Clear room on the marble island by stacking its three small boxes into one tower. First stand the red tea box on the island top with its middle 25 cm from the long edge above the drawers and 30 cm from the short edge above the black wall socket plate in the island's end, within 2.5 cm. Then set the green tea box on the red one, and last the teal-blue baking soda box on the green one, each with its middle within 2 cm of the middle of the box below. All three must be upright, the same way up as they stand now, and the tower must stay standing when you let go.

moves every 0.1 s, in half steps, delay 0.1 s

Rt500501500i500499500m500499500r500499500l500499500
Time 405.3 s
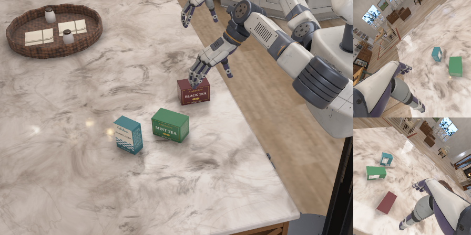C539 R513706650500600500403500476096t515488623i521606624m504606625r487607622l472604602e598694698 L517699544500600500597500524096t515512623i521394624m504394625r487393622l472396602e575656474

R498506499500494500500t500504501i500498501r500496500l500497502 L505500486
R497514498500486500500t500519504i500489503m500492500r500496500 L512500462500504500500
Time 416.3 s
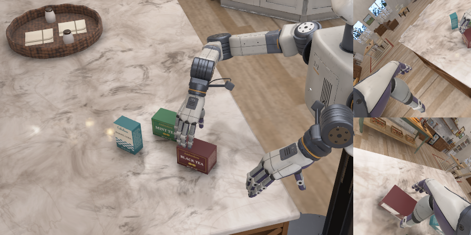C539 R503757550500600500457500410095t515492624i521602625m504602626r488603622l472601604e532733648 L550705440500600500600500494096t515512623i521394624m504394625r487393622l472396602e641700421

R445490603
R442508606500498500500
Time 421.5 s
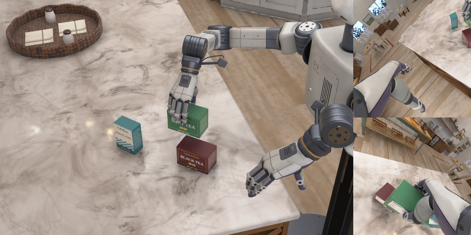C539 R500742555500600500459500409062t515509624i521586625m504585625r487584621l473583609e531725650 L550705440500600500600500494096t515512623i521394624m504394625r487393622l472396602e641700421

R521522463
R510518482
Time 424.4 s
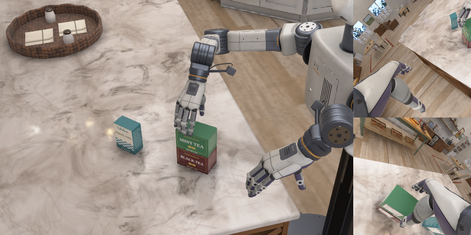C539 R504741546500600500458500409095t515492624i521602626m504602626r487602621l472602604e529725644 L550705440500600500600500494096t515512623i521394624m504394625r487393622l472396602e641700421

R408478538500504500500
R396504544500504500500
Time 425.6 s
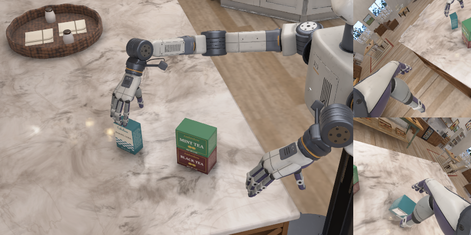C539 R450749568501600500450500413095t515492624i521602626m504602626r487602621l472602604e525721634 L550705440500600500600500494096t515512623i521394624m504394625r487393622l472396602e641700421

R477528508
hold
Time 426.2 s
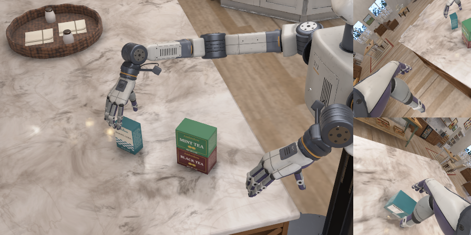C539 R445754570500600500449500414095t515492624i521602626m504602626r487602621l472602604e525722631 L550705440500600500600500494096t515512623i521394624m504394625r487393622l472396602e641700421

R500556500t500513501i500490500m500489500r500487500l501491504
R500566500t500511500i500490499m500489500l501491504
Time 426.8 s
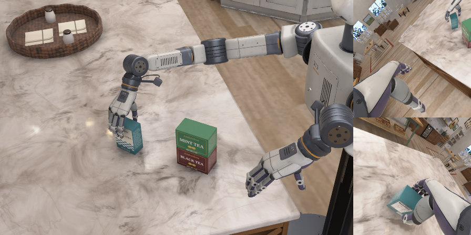C539 R445765570500600500449500414074t515503624i521592625m504591625r487589621l473589609e526728631 L549705440500600500600500494096t515512623i521394624m504394625r487393622l472396602e641700421

Rt500508500i500496500
Rt500498500i501500500
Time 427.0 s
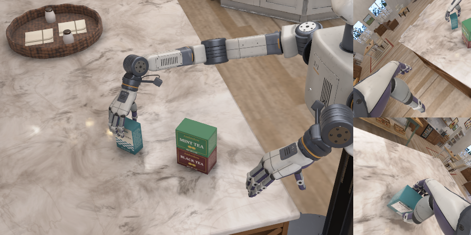C539 R445765570500600500449500414065t515508624i521588625m504588625r487589621l473588610e526728631 L550705440500600500600500494096t515512623i521394624m504394625r487393622l472396602e641700421

Rt500511500i500488500m500488500r500488500l499491500
Rt500512500i500488500
Ri500488500m500488500r500488500l499492499
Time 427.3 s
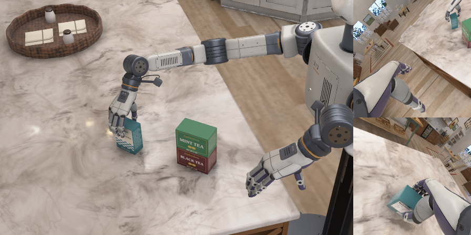C539 R445765570500600500449500414061t515510624i521585625m504586625r487586621l473586610e526728631 L550705440500600500600500494096t515512623i521394624m504394625r487393622l472396602e641700421

Rt500501500i500499500m500501500r500495500l500497499
Rt501513498i500493499m500499499
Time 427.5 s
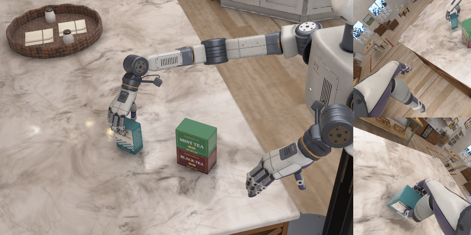C539 R445765570500600500449500414047t515516625i521579626m504578625r487577621l472579610e526728631 L550705440500600500600500494096t515512623i521394624m504394625r487393622l472396602e641700421

Rt502527493i499486497m500495498r500497500
R500500500t503534490i499482496m500492498r500496499
Rt502532491r501495499
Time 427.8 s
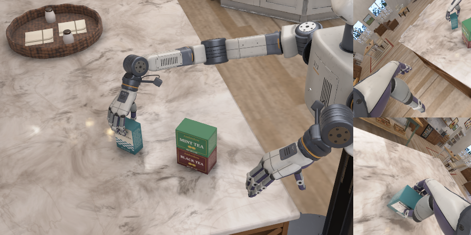C539 R445765570500600500449500414045t516518624i521578625m504578625r487576622l473577609e526728631 L550705440500600500600500494096t515512623i521394624m504394625r487393622l472396602e641700421

R498488499t502534489i500478495m500489498l500496500
R498470499
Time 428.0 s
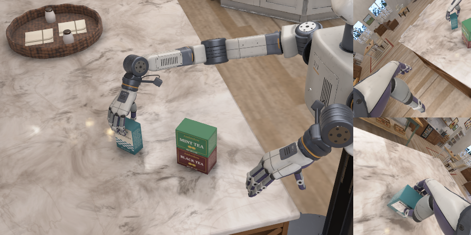C539 R445765570500600500449500414044t516519624i521578625m504578625r487576621l473577609e526728631 L550705440500600500600500494096t515512623i521394624m504394625r487393622l472396602e641700421

R498446499r500495499e493466503
R501426498e493458503
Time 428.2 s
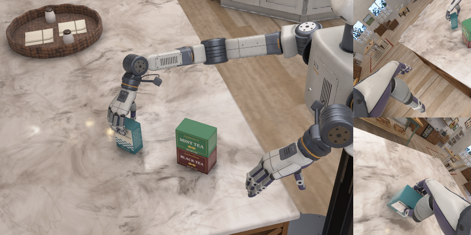C539 R445764570500600500449500414044t516519624i521578625m504577625r488576621l473575609e526727631 L549705440500600500600500494096t515512623i521394624m504394625r487393622l472396602e641700421

R503430500
R503458500
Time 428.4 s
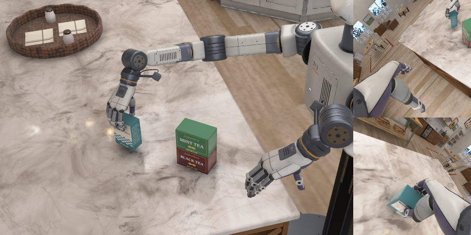C539 R445758570500600500449500414044t516519624i521578625m504577625r487576621l473574609e525723631 L549705440500600500600500494096t515512623i521394624m504394625r487393622l472396602e641700421

hold
R500498500
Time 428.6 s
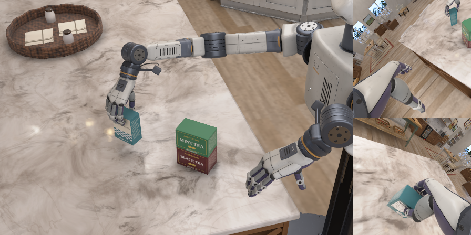C539 R445753570500600500449500414044t516519624i521578625m504577625r487576621l473574609e525721631 L550705440500600500600500494096t515512623i521394624m504394625r487393622l472396602e641700421

hold
R502492501
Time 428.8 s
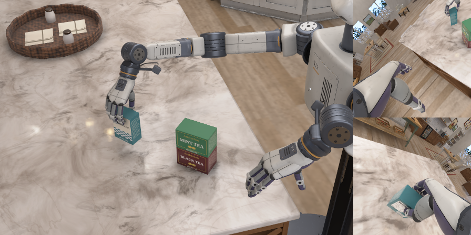C539 R445753570500600500449500414044t516519624i521578625m504577625r487576621l473574609e525721631 L549705440500600500600500494096t515512623i521394624m504394625r487393622l472396602e641700421

R502470501
R504444498
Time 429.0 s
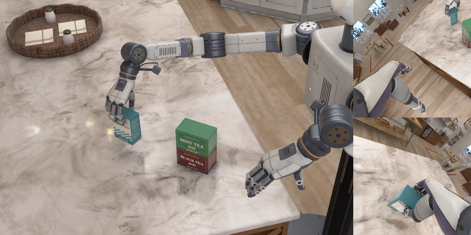C539 R445753570500600500449500414044t516519624i521578625m504577625r487576621l473574609e525721631 L549705440500600500600500494096t515512623i521394624m504394625r487393622l472396602e641700421

R516418492
R534408487500498500500
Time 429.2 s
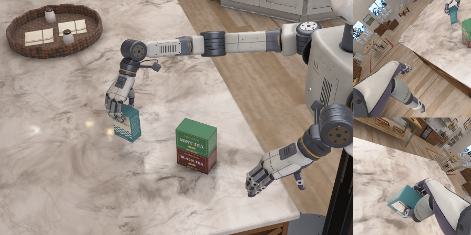C539 R445749570500600500449500414044t516519624i521578625m504577625r487576621l473574609e524719631 L549705440500600500600500494096t515512623i521394624m504394625r487393622l472396602e641700421

R557408479500496500500t500534489
R577414471500496500500
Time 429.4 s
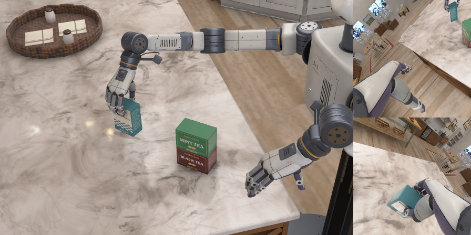C539 R447740568500600500449500414044t516519624i521578625m504577625r487576621l473574609e524716631 L549705440500600500600500494096t515512623i521394624m504394625r487393622l472396602e641700421

R592428467500494500500
R600438463500494500500e507486532 Le500500500
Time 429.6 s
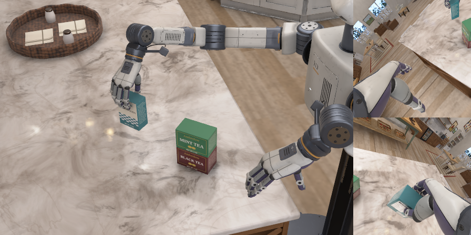C539 R454732566500600500451500413044t516519624i521578625m504577625r487576621l473574609e524714634 L549705440500600500600500494096t515512623i521394624m504394625r487393622l472396602e641700421

R601446461501494498500e507486525
R602450459500494497500e504484515
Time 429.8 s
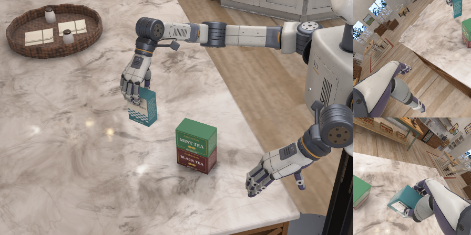C539 R464726562499600500452500412044t516519624i521578625m504577625r487576621l473574609e525713637 L549705440500600500600500494096t515512623i521394624m504394625r487393622l472396602e641700421

R603448458500494497500e503484510
R605448459498492499500
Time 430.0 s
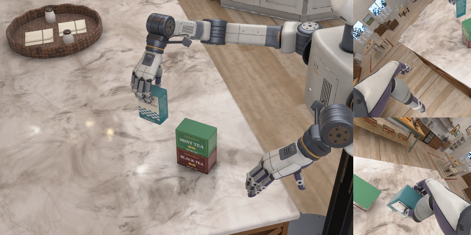C539 R473722559500600500454500411044t516519624i521578625m504577625r487576621l473574609e526711639 L549705440500600500600500494096t515512623i521394624m504394625r487393622l472396602e641700422

R605450459500492500500
R605456459500492500500
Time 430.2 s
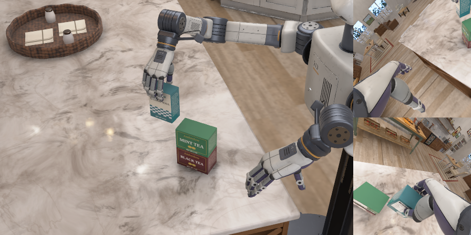C539 R483717555500600500456500410044t516519624i521578625m504577625r487576621l473574609e526710640 L549705440500600500600500494096t515512623i521394624m504394625r487393622l472396602e641700421

R598476461500494500500
R587502466501494498500
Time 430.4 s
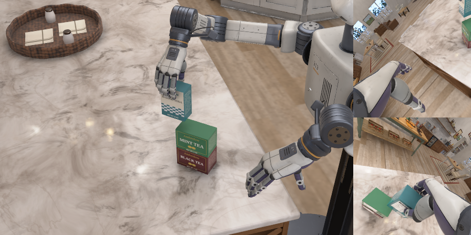C539 R493713551499600500458500409044t516519624i521578625m504577625r487576621l473574609e526708639 L549705440500600500600500494096t515512623i521394624m504394625r487393622l472396602e641700422

R558524477
R531534487
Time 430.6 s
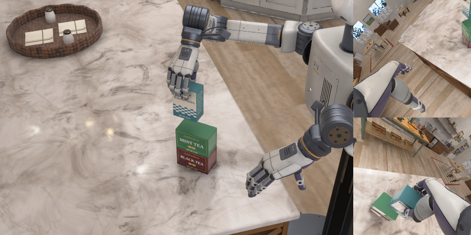C539 R502713548499600500460500408044t516519624i521578625m504577625r487576621l473574609e525708638 L550705440500600500600500494096t515512623i521394624m504394625r487393622l472396602e641700422

R510526497
hold
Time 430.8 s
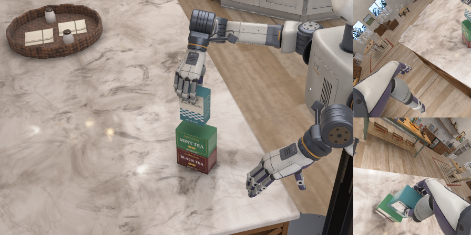C539 R506716546500600501461500408044t516519624i521578625m504577625r487576621l473574609e525710638 L550705440500600500600500494096t515512623i521394624m504394625r487393622l472396602e641700422

R500498500
hold
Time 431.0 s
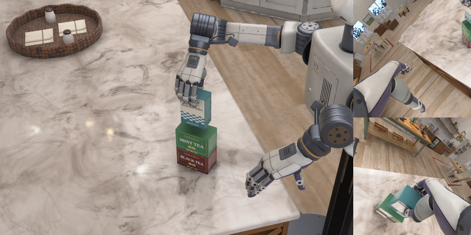C539 R506718546500600500461500408044t516519624i521578625m504577625r487576621l473574609e525711639 L549705440500600500600500494096t515512623i521394624m504394625r487393622l472396602e641700422

hold
Rt499534489l501498500
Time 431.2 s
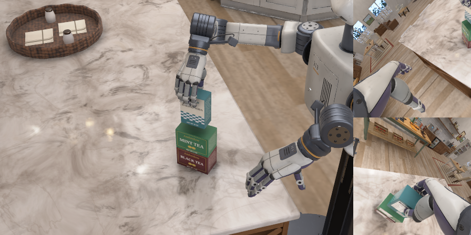C539 R506718546500600500461500408044t516519624i521578625m504577625r487576621l473574609e525711638 L549705440500600500600500494096t515512623i521394624m504394625r487393622l472396602e641700422

R500502500
R500520500
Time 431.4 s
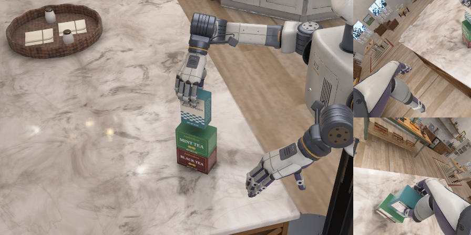C539 R506718546500600500461500408044t516518624i521578625m504577625r487576621l473574609e525711638 L549705440500600500600500494096t515512623i521394624m504394625r487393622l472396602e641700421

R500538500500502500500
R500540500
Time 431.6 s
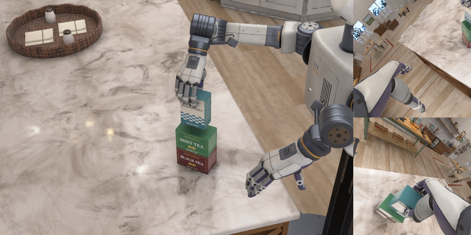C539 R506719546500600500461500408044t515518624i521578625m504577625r487576621l473574609e526712639 L549705440500600500600500494096t515512623i521394624m504394625r487393622l472396602e641700422

R500528500
hold
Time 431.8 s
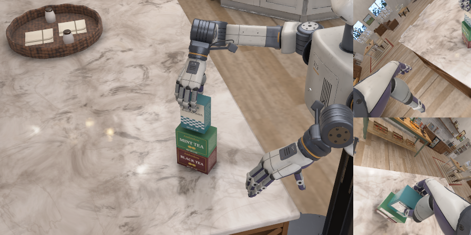C539 R506724546500600500460500408044t515518624i521578625m504577625r487576621l473574609e526714640 L549705440500600500600500494096t515512623i521394624m504394625r487393622l472396602e641700422

R502502501
hold
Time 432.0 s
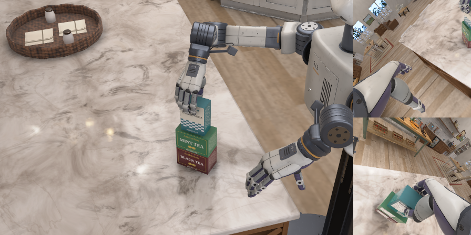C539 R505725546500600500460500408044t515518624i521578625m504577625r487576621l473574609e526715640 L549705440500600500600500494096t515512623i521394624m504394625r487393622l472396602e641700422

hold
hold
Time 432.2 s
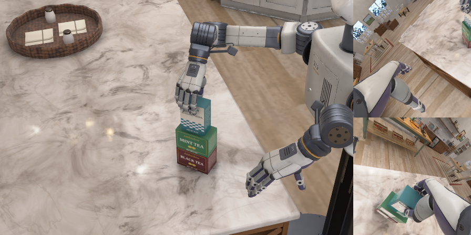C539 R506725546500600500460500408045t515517624i521578625m504577625r487576622l473574609e526715640 L549705440500600500600500494096t515512623i521394624m504394625r487393622l472396602e641700422

R500500500t500518496i500489498m500495499r500498500l500499500
R500498500t500499500i500499500m500499500r500499500l500499500
Rt500498500i500502500m500502500r500502500l500502500
Rt500497500i500505500m500505500r500505500l500504500
Rt500489499i500511500m500511500r500511500l500513500
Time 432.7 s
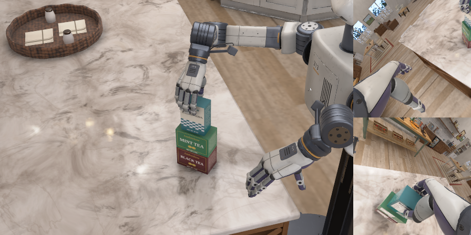C539 R506725546500600500460500408049t515515624i521579625m504578625r487577622l473575609e526715640 L550705440500600500600500494096t515512623i521394624m504394625r487393622l472396602e641700421

Rt500484499i500517500m500515500r500514500l500515499
Rt500488500i500509500m500509500
